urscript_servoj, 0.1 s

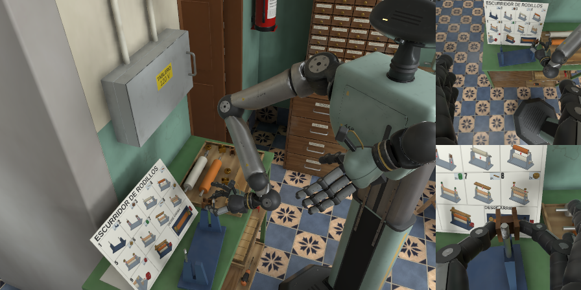R joints 55 44 -115 109 -11 -113 -120, 464 -334 176, 63 -70 -33, -74 -67 1, 22, tips 0 -22 144, 23 78 145, 0 18 146, -23 79 145. L joints 103 62 -54 142 -70 17 -142, 415 89 621, 40 -62 -68, -85 -53 -2, 126, tips 0 76 145, 23 -74 147, 0 -74 147, -23 -74 147. Torso joints 942. Base. Camera 890 467 1195, -39 -67 -63, -85 53 -3
servoj([0.9558, 0.7647, -1.9990, 1.9100, -0.1992, -1.9729, -2.0874]) # right
rq_move(210) # right
set_thumb([0.000, -0.022, 0.144]) # right
set_index([0.023, 0.078, 0.145]) # right
set_middle([0.000, 0.018, 0.146]) # right
set_ring([-0.023, 0.079, 0.145]) # right
servoj([1.7989, 1.0839, -0.9460, 2.4786, -1.2294, 0.2937, -2.4869]) # left
rq_move(0) # left
set_thumb([0.000, 0.076, 0.145]) # left
set_index([0.023, -0.074, 0.147]) # left
set_middle([0.000, -0.074, 0.147]) # left
set_ring([-0.023, -0.074, 0.147]) # left
set_torso([0.942])
set_base([0.000, 0.000, 0.0000])

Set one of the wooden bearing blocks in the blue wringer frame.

servoj([0.9524, 0.7612, -1.9993, 1.9085, -0.1988, -1.9751, -2.0851]) # right
rq_move(240) # right
set_thumb([0.000, -0.010, 0.141]) # right
set_index([0.023, 0.077, 0.145]) # right
set_middle([0.000, 0.002, 0.139]) # right
servoj([1.7995, 1.0836, -0.9454, 2.4795, -1.2296, 0.2941, -2.4854]) # left
set_base([0.000, 0.000, -0.0005])
